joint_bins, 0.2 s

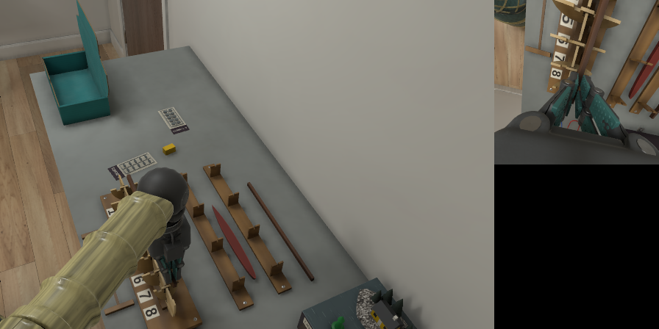R joints 135 74 39 115 97 78 -45, 618 -477 125, 1 0 -100, 98 -18 1, 7. Torso joints 585. Camera 374 -966 948, 47 55 -69, 80 -59 8

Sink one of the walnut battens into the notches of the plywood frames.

129 131 127 131 121 125 129 0 128
